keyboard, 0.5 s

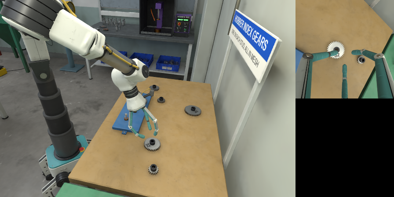R 22 584 593, 37 92 -12, -11 -9 -99, 50, tips 0 -31 199, 27 15 199, -27 16 199. Base. Camera 694, 1 56 83, 100 -3 0

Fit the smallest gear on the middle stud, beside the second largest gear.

> d14 f33 s92 i5 e3 j14
